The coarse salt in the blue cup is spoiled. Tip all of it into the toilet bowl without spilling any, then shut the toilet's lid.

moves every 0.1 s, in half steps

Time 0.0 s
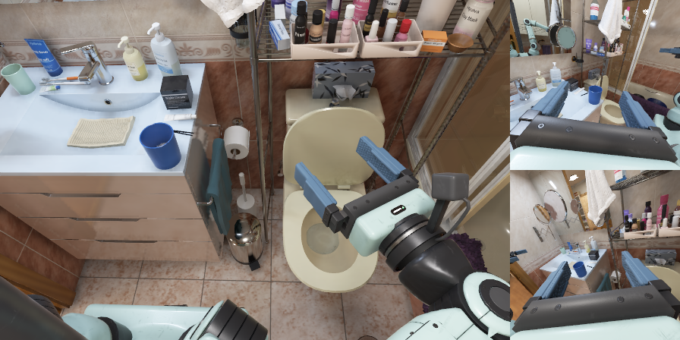C554 R519587320454507588589509546094e481572233 L350602348583507555555508417094e338588252

hold
R500506500e502506496 L500506500
R499520498e504522488 L499520498e512504507
R499538498e509542480 L501540497e518512512
R501556497e512554478 L501556497e521522518
R501562497e513558480 L501562497e516532518
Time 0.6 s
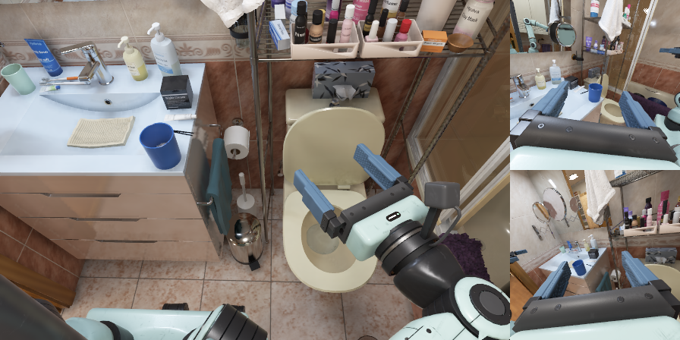C554 R519591320454507588589509546094e482577231 L350607348583507555555508417094e340590253

R500560500e511558484 L500558500e513534516
R499554503e509556485 L499554503e513536516
R499546503e507556486 L499546503e514536515
R500534500e506550487 L501534502e516530514
Re505532490 Le515516512
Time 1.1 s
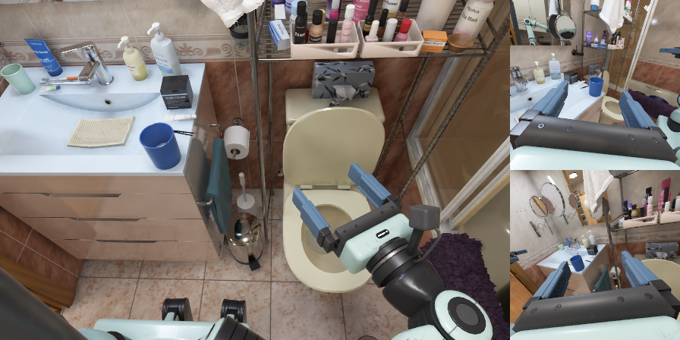C554 R519604320454507588589509546094e484589228 L350619348583507555555508417094e343597256

hold
hold
hold
hold
hold
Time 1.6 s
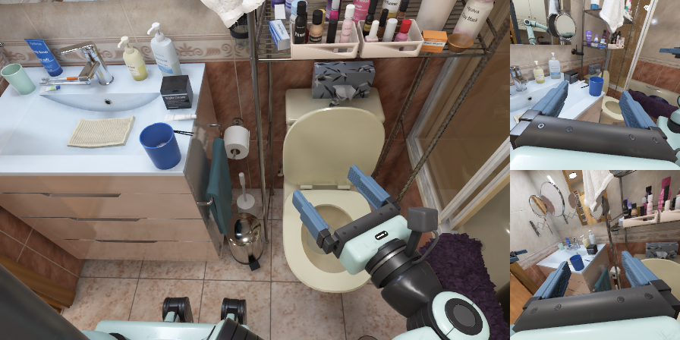C554 R519604320454507588589508546094e484591227 L350620348583507555555508417094e344597257

R501502502
R498504508497498499500
R495510518492496495500
R487518532486494493500
R483530547481490489500
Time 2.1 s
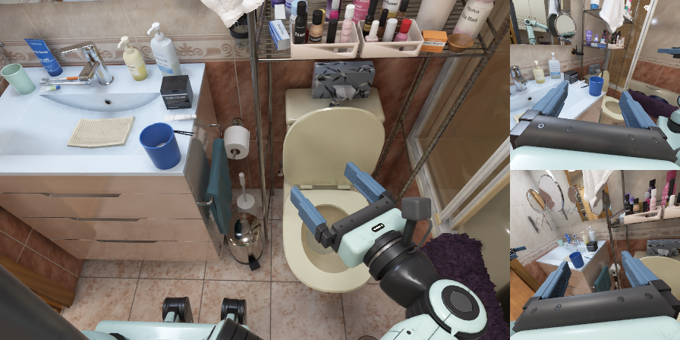C554 R518606323452513587588508547094e485590229 L350620348583507555555508417094e344597257

R475542561474486486500 L498500501
R468554573469480482500e524474568
R462566584465476479500e529472581
R454578591463472476500e532474594
R447588596463468476500e539480601
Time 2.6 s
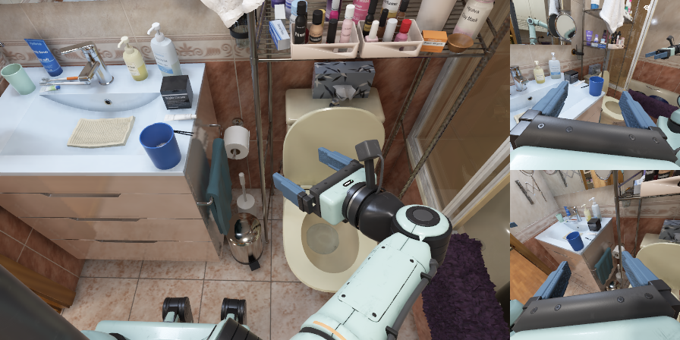C554 R510619339443539572580508559094e490585243 L350620348583507555555508417094e344597257

R440598596462464474500e543486608
R433606595463462476500e549492616
R426610593466458477500e552500621
R419612588471454481500e554512625
R411610583478452484500e557524625
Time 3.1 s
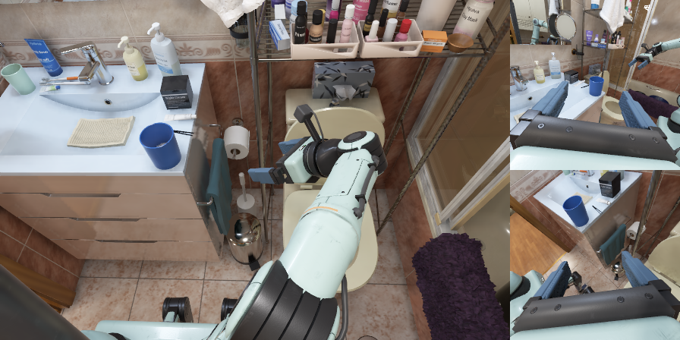C554 R495641358434564541561513578094e500583267 L350620348583507555555508417094e344597257

R404604576482452488500e559534624
R399594572490452492500
R395582565494454499500
R394570561500456504500e558562605
R395554555506462510500e557570596
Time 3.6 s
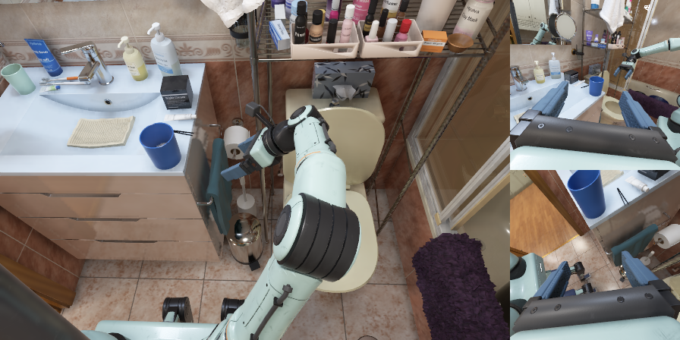C554 R473660372427568512532517593094e511593293 L350620348583507555555508417094e344597257

R402536551511466514500e559576584
R408520550516472518500e551576572
R418506546517478520500e546576563
R427494542519484521500e542572554
R439484539517488522500e538570544
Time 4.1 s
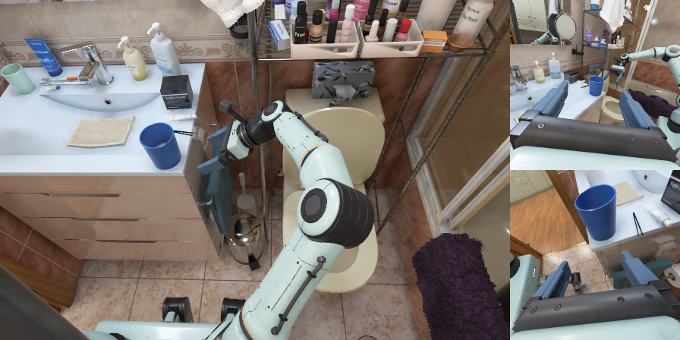C554 R455663382418557505512509599094e522609308 L350620348583507555555508417094e344598257

R452478536517492522500e534564538
R464476533514494522500e528558532
R473476529512498518500e522548524
R482478524510500515500e518540517
R488484518506500510500e514530510
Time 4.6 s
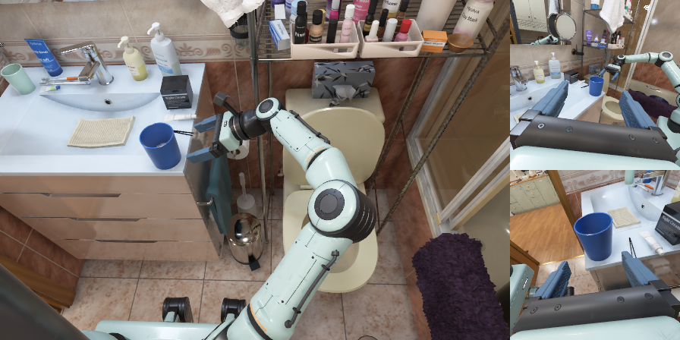C554 R448658388411544507508501600094e528620315 L350620348583507555555508417094e344597257

R495488510504500507500
hold
hold
hold
R489504502
R478510502
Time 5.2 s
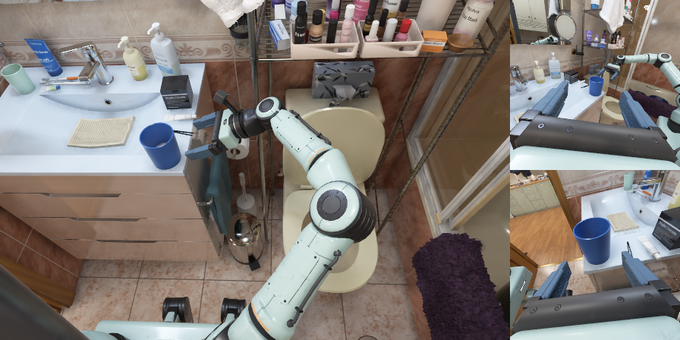C554 R447657389410542507508500600094e529622316 L350620348583507555555508417094e344597257

R456518505
R438526507
R423530509
R421530510
R426524510
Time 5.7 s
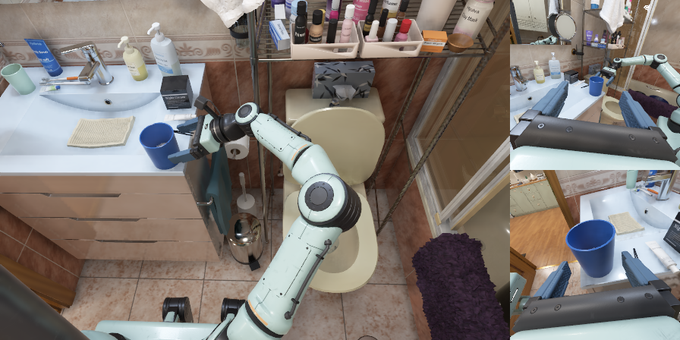C554 R434662391410542507508500600094e524625322 L350620348583507555555508417094e344597257

R433520507
R439514506
R446510504
R457506504
R471506502
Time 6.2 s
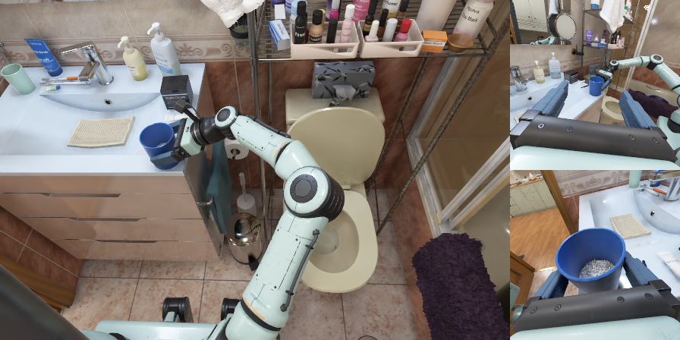C554 R423665391410542507508500600094e518627327 L350620348583507555555508417094e344597257

hold
hold
R498500501
hold
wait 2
R500500500500500500460
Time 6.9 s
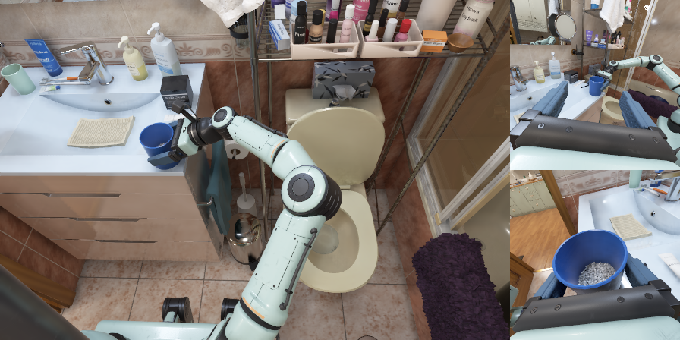C554 R421665392410542507508500600092e517627328 L350620348583507555555508417094e344597257

R500500500500500500460
R500500500500500500490
R500500500500500500490
R500496500500500500490e503506501
R500492500
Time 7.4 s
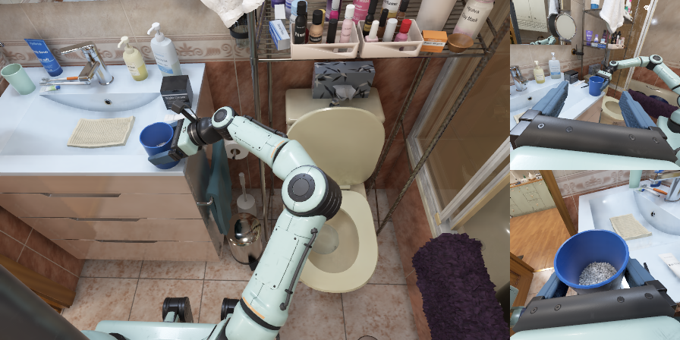C554 R421665392410542507508500600088e517627328 L350620348583507555555508417094e344597257

R503480501
R507468500500502500500
R524460501500508500500
R549460502500516500500
R580470503500526500500
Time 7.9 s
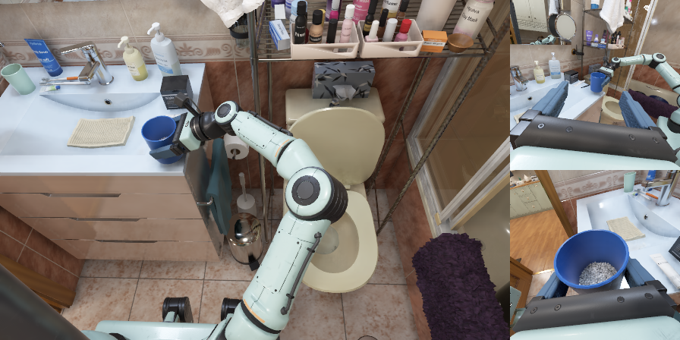C554 R424660392410542511512500599088e519624325 L350620349583507555555508417094e344598257

R609482506500536500500
R628502506500544500500
R634522504500546500500e566476410
R632544498500546500500
R627564494500544500500
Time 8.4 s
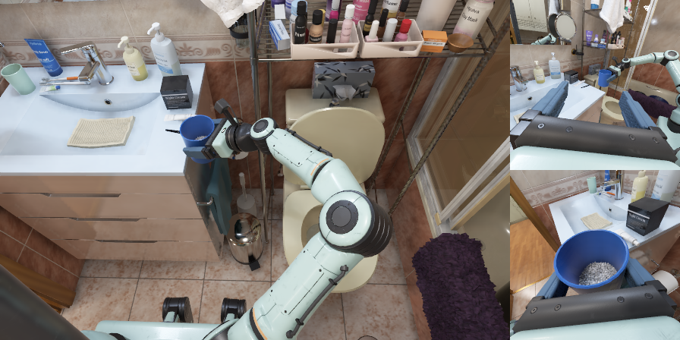C554 R449660393417542536540500592088e531617308 L350620348583507555555508417094e344598257

R624576489500544500500
R620584487500542500500
R620586487500544500500
R620588487500544500500
R620588487500544500500
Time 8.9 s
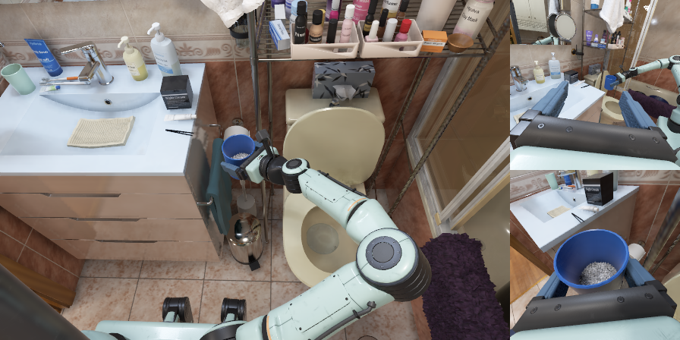C554 R477679391435542563569500572088e545624294 L350620348583507555554508417094e344598257

R620590487500544500500
R618590488500544500500
R618594488499546498500
R618596491501548497500
R616598492501548497500
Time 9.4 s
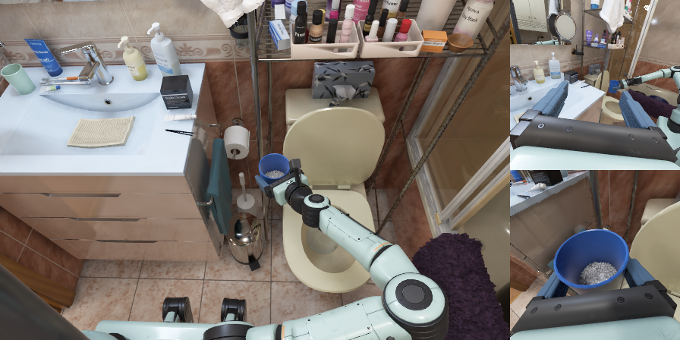C554 R502699389459542581589499546088e556642281 L350620348583507555555508417094e344598257

R616600492501548497500e525612450
R615600490500548496500
R615600490500550496500
R617600489500550496500
R617598489500546493500
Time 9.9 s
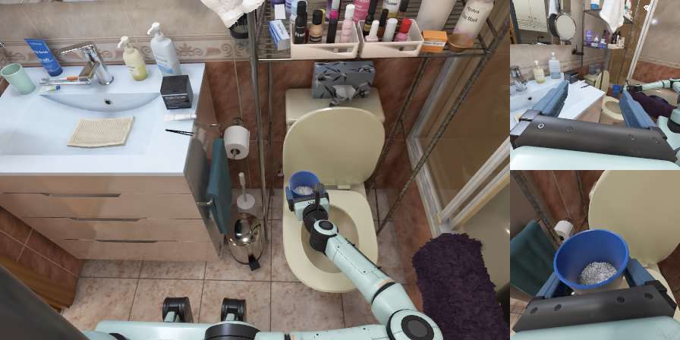C554 R526719388491543590599496512088e560666272 L350620348583507555555508417094e344598257

R617600489500538488500
R615600490499530479500
R613600491495520470500
R609598492492510462500
R610598493492504458500
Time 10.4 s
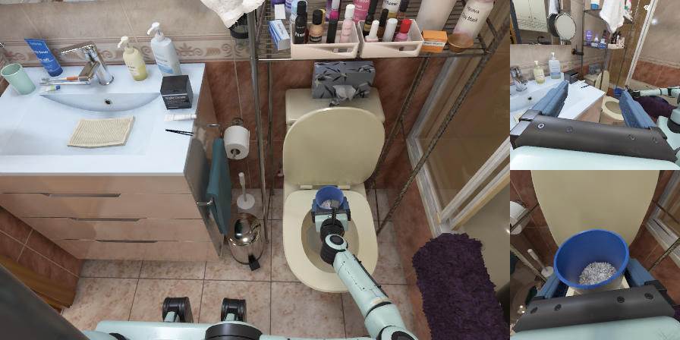C554 R548738387513544589598481495088e557684267 L350620348583507555555508417094e344598257

R610598493491502456500
R612598492490502454500
R606592494491502456500
R597584495491502460500
R579570494493502467500
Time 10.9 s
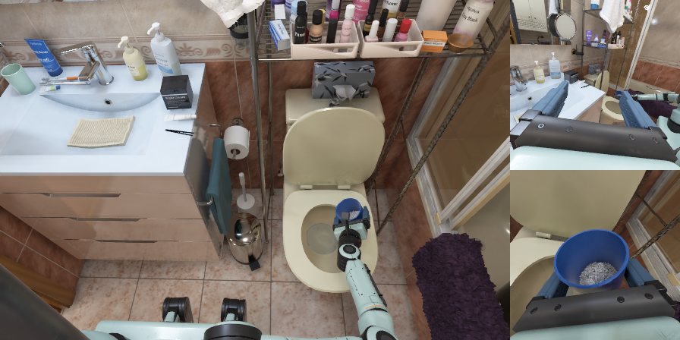C554 R570758386527543586587451496087e552697270 L350620348583507555555508417094e344598257

R557550496494502475500
R534530497
R516512499
R506502498501500497500
hold
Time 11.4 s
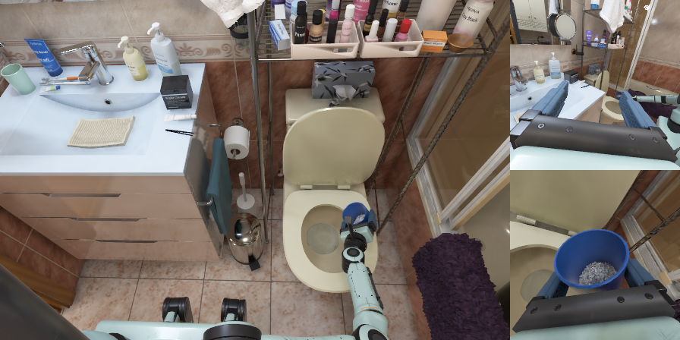C554 R578765385533541585581442497087e548703272 L350620348583507555555508417094e344598257

hold
hold
hold
hold
hold
R499502503498500497500
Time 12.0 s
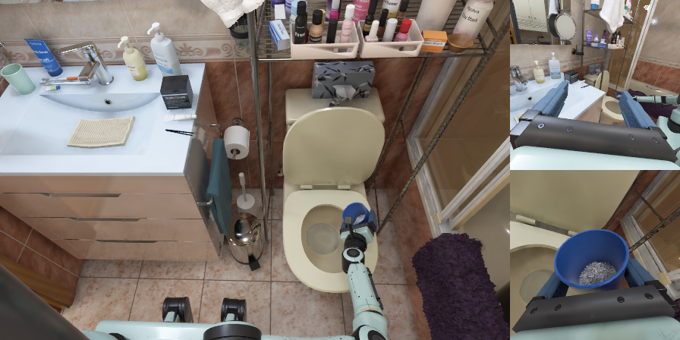C554 R578765385533541585581441497088e548704271 L350620348583507555555508417094e344598257

R499504503497496492500
R500510504494492483500
R502514503491488475500
R502518506487484465500
R500520507485482462500
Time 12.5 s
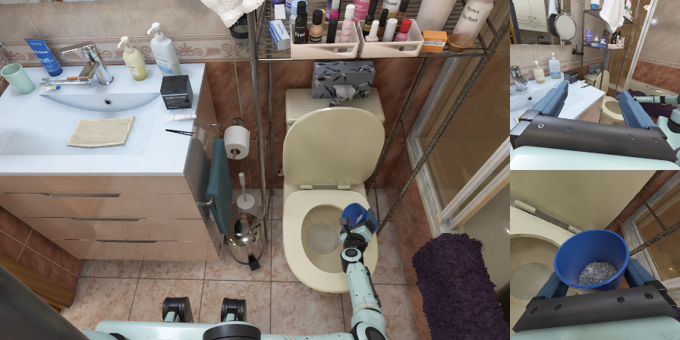C554 R578768386533541585571430506088e547704273 L350620348583507555555508417094e344598257

R501520509485480458500
R498518508486480457500
R498516508486480457500e493506519
R494514509488482455500e493506519
R492512510488482455500e496502519
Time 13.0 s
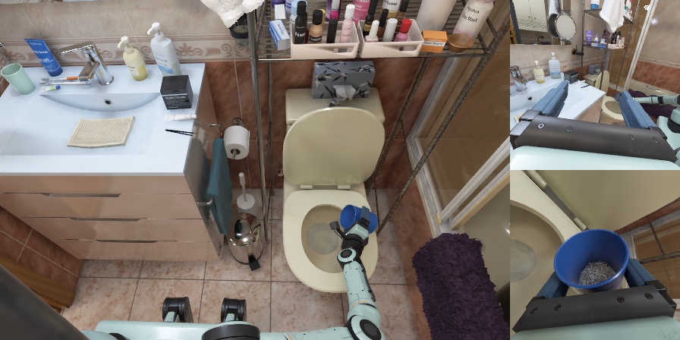C554 R578771388533539586547414521087e546706277 L350620348583507555555508417094e344597257

R493510507490482454500
R490508506490482454500
R490506506490482454500
R485504507487484454500
R485502507487484454500
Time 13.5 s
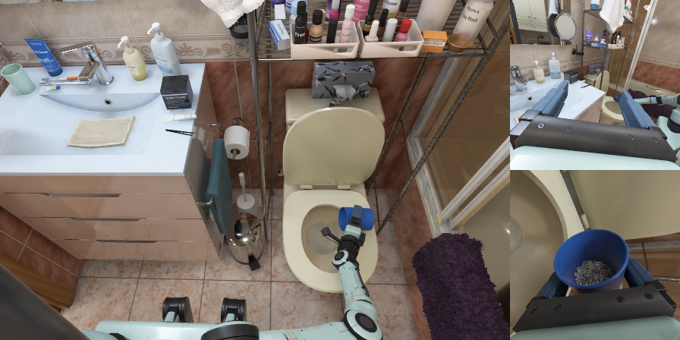C554 R576773389534534588513406532087e545707280 L350620348583507555555508417094e344598257

R484498505487484454500
R483494504490484454500
R482490502490484454500
R479488504490484454500
R481486503489486453500
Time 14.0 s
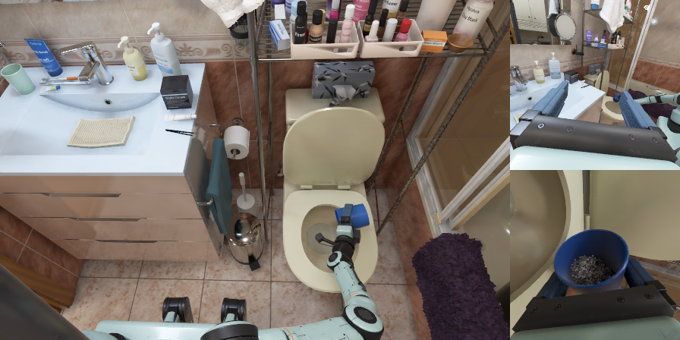C554 R572771390535529589474411539087e546705283 L350620348583507555555508417094e344598257

R481486503489486453500
R479488501487486454500
R481488500487486454500
R480490499489488453500
R479494497489488453500e500498504
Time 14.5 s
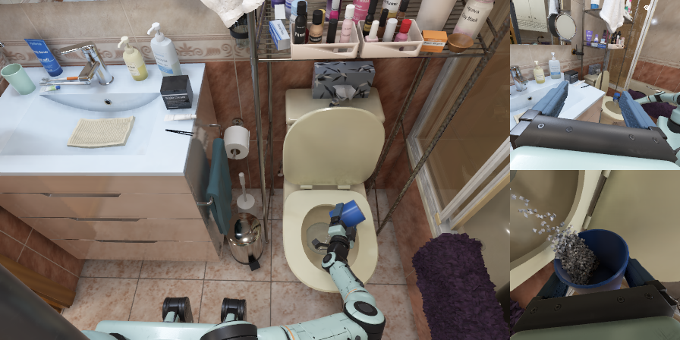C554 R568769390535525590446427542087e547702285 L350620348583507555555508417094e344598257

R482494497489490457500
R482494497490490462500
R487496499493492471500
R492498498494494480500
hold
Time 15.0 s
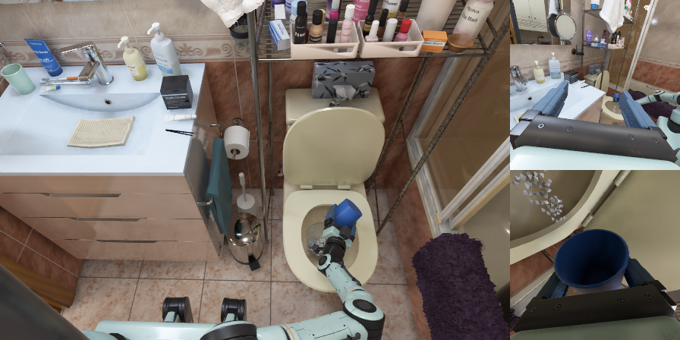C554 R565768390535521591426447541087e547701286 L350620348583507555555508417094e344598257

hold
hold
hold
hold
hold
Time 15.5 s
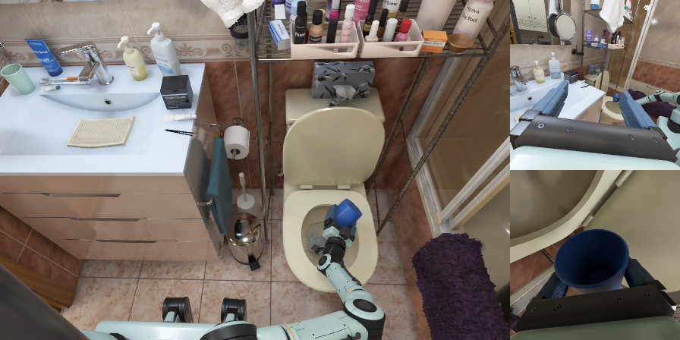C554 R565768390535522591425448541087e547701286 L350620348583507555555508417094e344598257

hold
hold
R493492500502500503500
R486484500503498508500
R473466498502494518500
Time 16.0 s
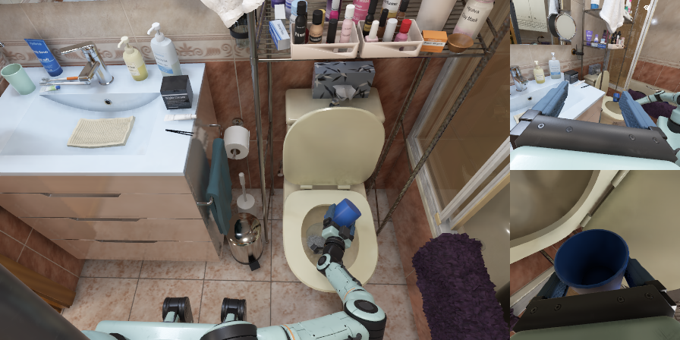C554 R564767390535522591426447541087e548700285 L350620348583507555555508417094e344598257

R463452498503492527500
R450434496504488536500
R441424497505486542500
R437416498505484544500e530440462
R434414497504484547500e526444462
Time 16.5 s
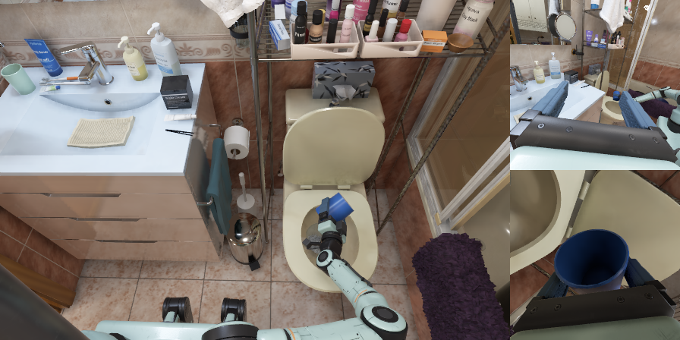C554 R552753389520527594441427533087e554689279 L350620348583507555555508417094e344598257

R434414497504486547500e521448463
R433414496504486547500
R431414497503486546500
R431414497500484545500
R427416502496484545500
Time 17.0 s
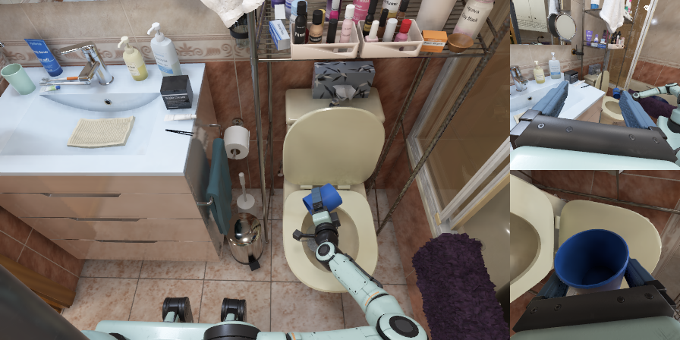C554 R540737388502529596463412528087e558678273 L350620348583507555555508417094e344597257

R426420503492486546500
R421422506488486544500
R419424504484486541500
R418424505482484542500
R418422505482484542500
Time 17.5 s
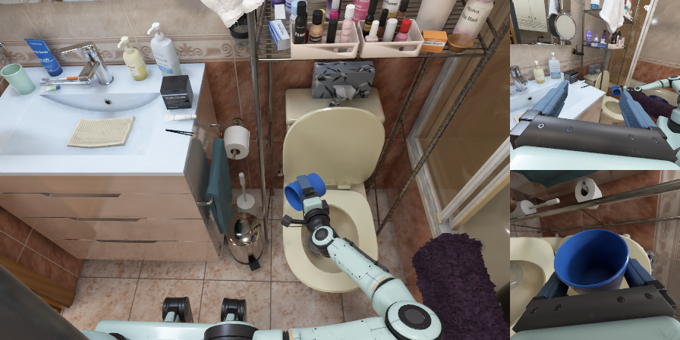C554 R522719389480537591491407536087e559662275 L350620348583507555555508417094e344597257

R418422505480484544500
R418422505482484542500
R418420505482484542500
R418420505482484542500
R419420504480484544500
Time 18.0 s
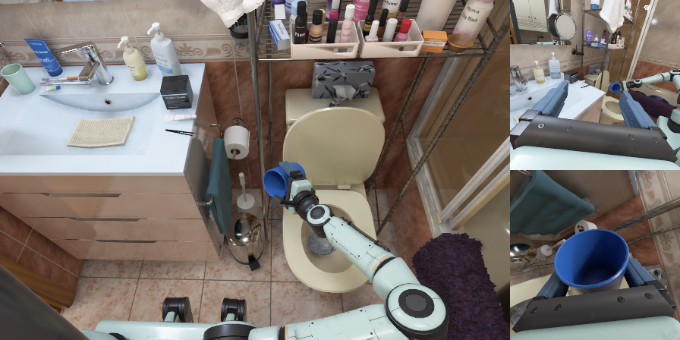C554 R505702389459539582515414549087e558649279 L350620348583507555555508417094e344597257

R418420505479484542500
R415418505478486540500
R410418508477486538500
R403418508472484535500
R395416511469482529500
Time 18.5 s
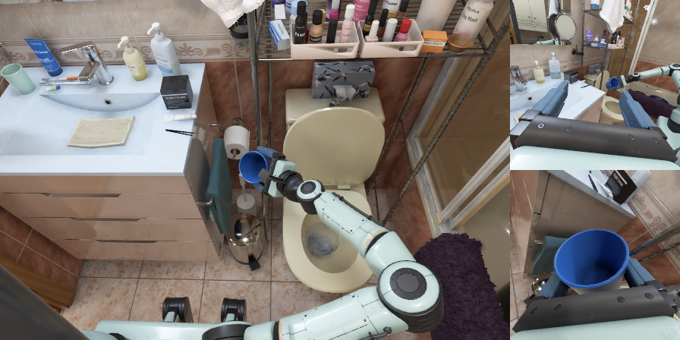C554 R486686390439539569531431565087e554639286 L350620348583507555555508417094e344597257

R391416511464482526500
R387414513463482524500
R386414512463482524500
R386414512463482524500
R386416512462482522500e431450563
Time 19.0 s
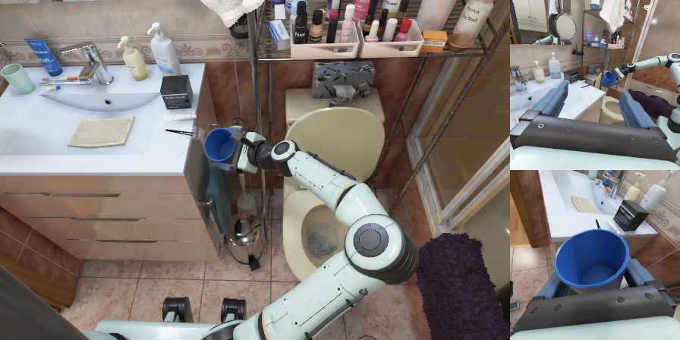C554 R465670392426543551531454583087e540621299 L350620348583507555555508417094e344597257

R385420510462480522500e432464565
R380436506463478519500e434482571
R375456502463478517500e434498578
R370480498464476514500
R371502495466474510500
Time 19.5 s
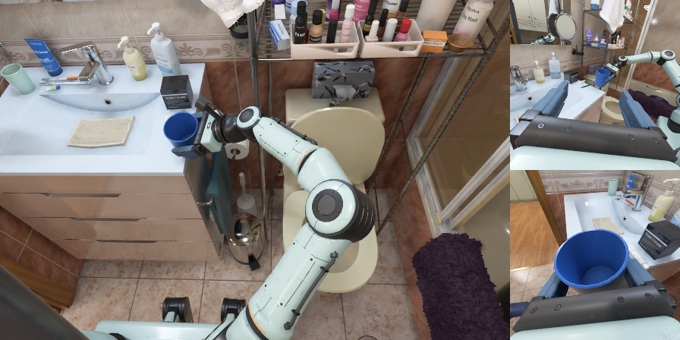C554 R437657393413543524519486597087e526617314 L350620348583507555555508417094e344597257

R384520494472476508500
R405530492478480507500
R437534495486488504500
R466534496492492503500
R487528499
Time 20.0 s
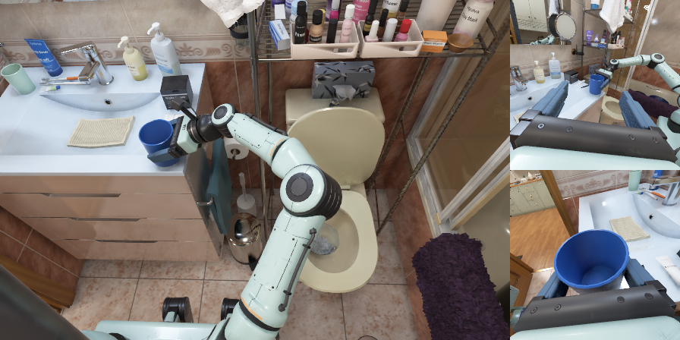C554 R421664392410542507508499600087e516624327 L350620348583507555555508417094e344597257

R497520499
R498510501
hold
R500502500
hold
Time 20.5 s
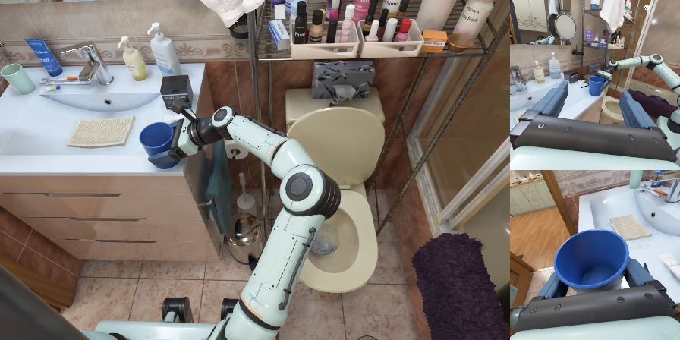C554 R421665392410542507507499600087e516626328 L350620348583507555555508417094e344597257

hold
R500500500499500498510
hold
R500500500
hold
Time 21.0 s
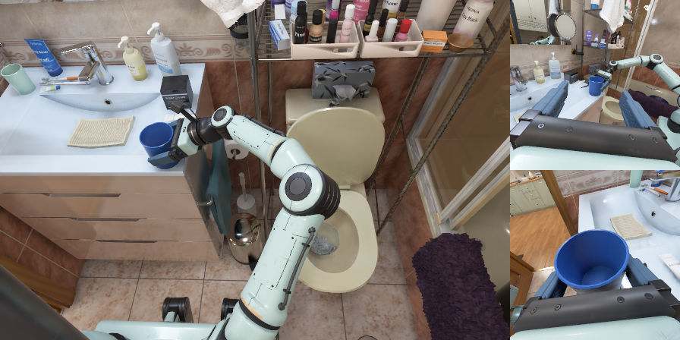C554 R421665392410543507507500600094e516626328 L350620348583507555555508417094e344597257

R503500501
R509500499
R518498498
R531496497
R550492496
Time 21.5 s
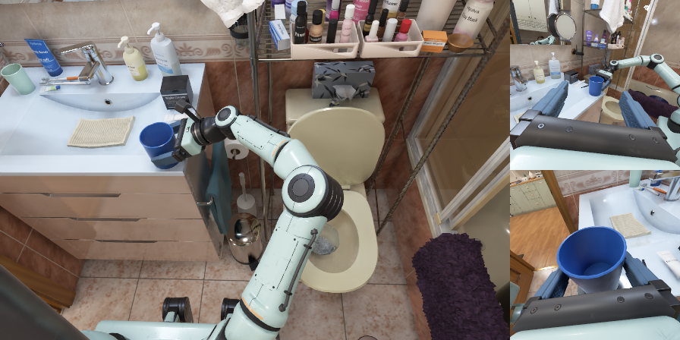C554 R424665391410543507508500600094e517625327 L350620348583507555555508417094e344597257

R571490495
R590490492502500499500e543490460
R607492488504502495500e547484451
R617500486509504487500e546474442
R626506485513506480500e538462433
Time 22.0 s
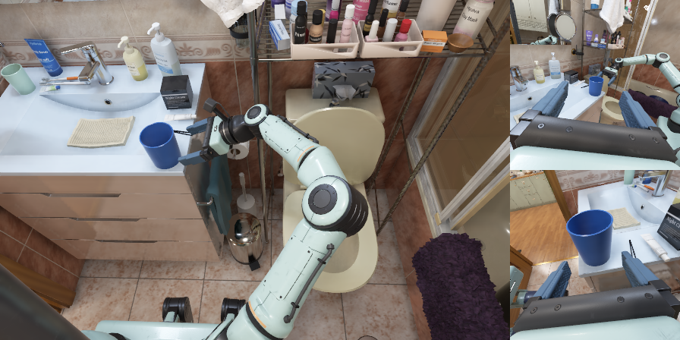C554 R444664390412546510509496600094e525622319 L350620348583507555555508417094e344597257

R630516483518508472500e530454428
R632522484522510467500
R634526483522512464500
R634530483524512463500
R635530484524512460500
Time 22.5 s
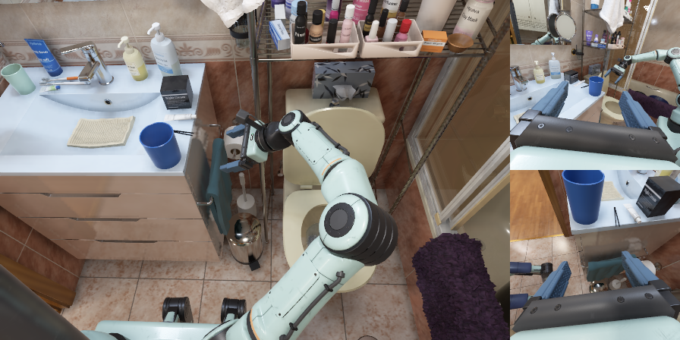C554 R472669387426562525514478596094e530612303 L350620348583507555555508417094e344598257

R634528483524512460500
R631528489524512460500e493460441
R627530497523512462500
R620532513524512460500
R614532529524512460500
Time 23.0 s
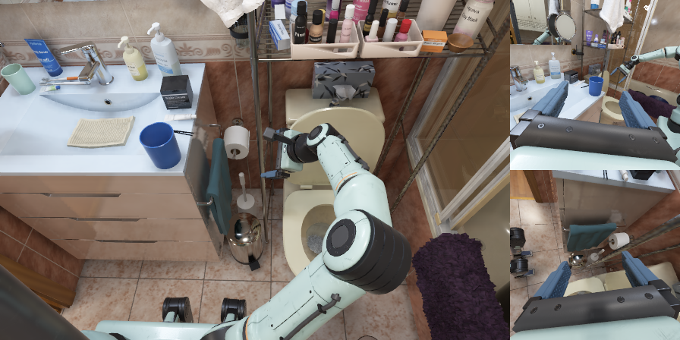C554 R496674386446573541513459590094e529604292 L350620348583507555555508417094e344597257

R606534546524512460500
R598534560523512462500
R594534572522512460500
R593532578523512459500
R595530581523512459500
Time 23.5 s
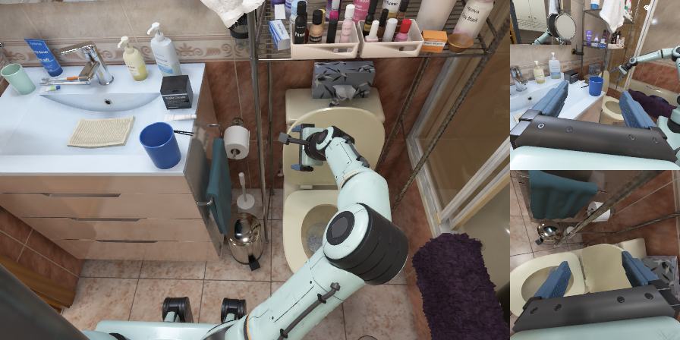C554 R517681398471576558506441581094e530607296 L350620348583507555555508417094e344597257

R599526584523512459500
R604522588523512459500
R608520590523512459500
R609516592523512459500
R608514590523512462500
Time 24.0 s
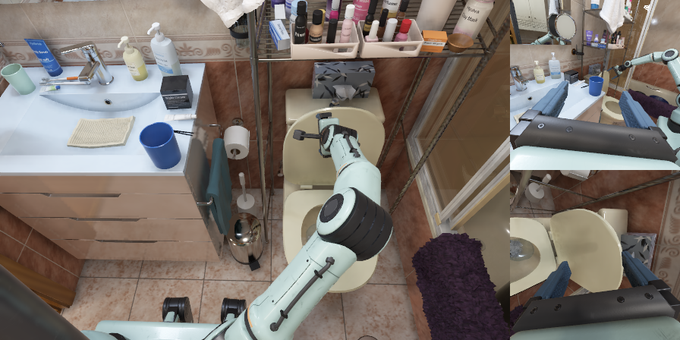C554 R541686419500569573491427568094e530614307 L350620348583507555555508417094e344597257

R599510584522510464500
R587510572520510468500
R567506557514508474500
R547504539510506482500
R527500523507504488500
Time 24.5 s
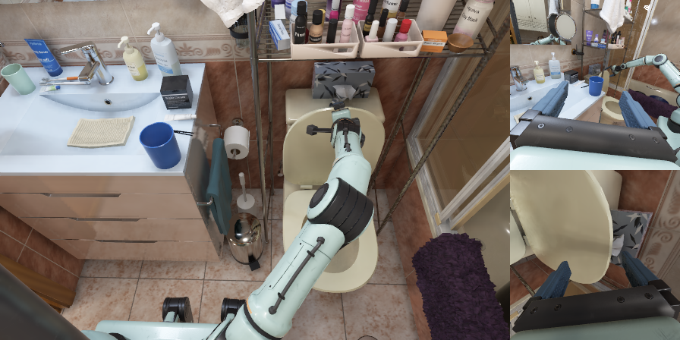C554 R556688432517558580480423560094e528624318 L350620348583507555555508417094e344597257

hold
R505500504
hold
hold
hold
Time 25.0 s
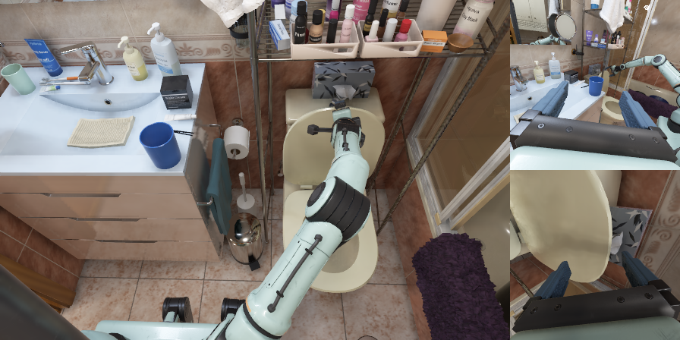C554 R557688432518557580479422560094e527625319 L350620348583507555555508417094e344597257

R502506506
R503510512
R506520527
R509526540
R510536548
